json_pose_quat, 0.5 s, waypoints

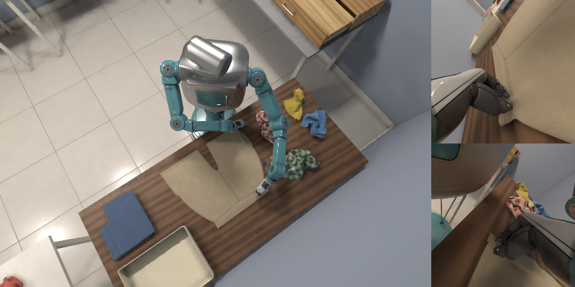R 256 179 17, 0 0 -100, -54 84 0, 6, tips 15 32 125, 21 53 126, 4 53 126. L 647 359 17, 8 12 -99, -82 58 0, 7, tips 15 -34 125, 21 -59 125, 4 -52 126. Base. Camera 824 92 1487, -29 -3 -96, -11 99 0
{"right": {"position": [0.256, 0.179, 0.017], "rotation": [0.001, -0.279, 0.960, 0.000], "gripper": 0.006, "thumb": [0.015, 0.032, 0.125], "index": [0.021, 0.053, 0.126], "middle": [0.004, 0.053, 0.126]}, "left": {"position": [0.647, 0.359, 0.017], "rotation": [0.064, -0.458, 0.886, 0.033], "gripper": 0.007, "thumb": [0.015, -0.034, 0.125], "index": [0.021, -0.059, 0.125], "middle": [0.004, -0.052, 0.126]}, "base": [0.000, 0.000, 0.000]}

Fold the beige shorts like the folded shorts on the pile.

{"right": {"position": [0.257, 0.178, 0.014], "rotation": [0.000, -0.280, 0.960, 0.001], "gripper": 0.000, "thumb": [0.018, 0.064, 0.112], "index": [0.019, 0.032, 0.116], "middle": [0.005, 0.041, 0.120]}, "left": {"position": [0.648, 0.359, 0.013], "rotation": [0.062, -0.458, 0.886, 0.036], "gripper": 0.000, "thumb": [0.016, -0.049, 0.121], "index": [0.021, -0.055, 0.124], "middle": [0.005, -0.045, 0.124]}}
